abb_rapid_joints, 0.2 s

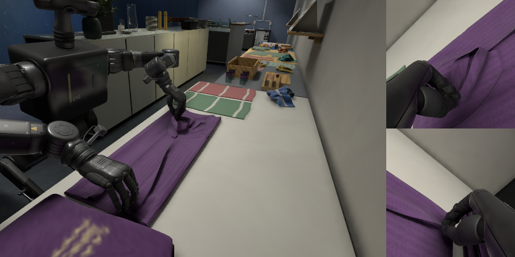R joints -48 109 38 133 11 -53 98, 508 -289 835, 42 0 -91, 91 -1 42, 0, tips 17 39 125, 22 53 126, 8 50 126, -13 47 122, -27 49 109. L joints 97 63 -86 143 53 -86 81, 407 195 848, 0 0 -100, -100 0 0, 0, tips 13 -39 124, 22 -49 125, 5 -49 125, -12 -47 122, -28 -49 109. Torso joints 172. Base. Camera 769 -609 1249, -29 84 -47, 94 35 5
T_ROB_R: MoveAbsJ [-48.3,108.5,38.0,132.8,11.3,-53.0,97.9], vmax, fine, tool0;
T_ROB_R: g_MoveTo 0.0;
T_ROB_R: Set_thumb [17.0,39.3,124.7];
T_ROB_R: Set_index [21.8,52.6,125.8];
T_ROB_R: Set_middle [8.0,50.3,126.2];
T_ROB_R: Set_ring [-12.8,47.4,121.9];
T_ROB_R: Set_little [-27.0,49.0,108.7];
T_ROB_L: MoveAbsJ [96.7,62.5,-85.6,142.6,53.4,-85.7,80.5], vmax, fine, tool0;
T_ROB_L: g_MoveTo 0.0;
T_ROB_L: Set_thumb [12.9,-39.3,124.4];
T_ROB_L: Set_index [22.2,-48.6,125.1];
T_ROB_L: Set_middle [4.6,-49.3,124.9];
T_ROB_L: Set_ring [-12.5,-46.8,121.8];
T_ROB_L: Set_little [-28.0,-49.0,108.7];
Set_torso [171.9];
Set_base [0.0,0.0,0.0];

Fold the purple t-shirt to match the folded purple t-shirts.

T_ROB_R: MoveAbsJ [-48.0,108.6,37.8,132.6,12.0,-52.4,97.1], vmax, fine, tool0;
T_ROB_R: Set_thumb [19.5,75.4,105.3];
T_ROB_R: Set_index [19.3,32.9,116.6];
T_ROB_R: Set_middle [4.5,38.4,119.2];
T_ROB_R: Set_ring [-12.8,48.1,121.9];
T_ROB_R: Set_little [-27.0,49.1,108.7];
T_ROB_L: MoveAbsJ [96.0,62.6,-85.9,142.9,52.4,-85.5,80.8], vmax, fine, tool0;
T_ROB_L: Set_thumb [19.2,-74.6,106.3];
T_ROB_L: Set_index [18.7,-28.4,115.6];
T_ROB_L: Set_middle [4.4,-40.2,120.4];
Set_base [-0.1,0.0,0.0];
